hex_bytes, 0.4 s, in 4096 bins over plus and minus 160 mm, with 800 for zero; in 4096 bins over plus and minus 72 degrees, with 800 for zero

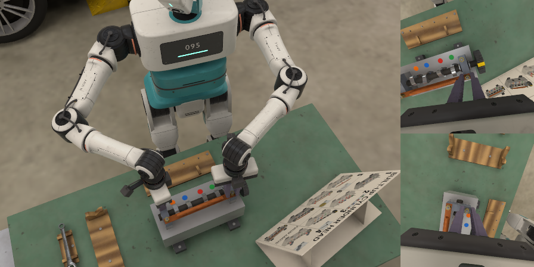R -153 1179 493, 0 100 0, -43 0 90, 20. L 75 1177 528, 0 100 0, 97 0 24, 20. Base. Camera 1342, -2 84 54, 100 2 0

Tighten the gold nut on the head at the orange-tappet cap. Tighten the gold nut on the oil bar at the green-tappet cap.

7F97FD7B5800800800D7D8058017C1800800800D84800800800
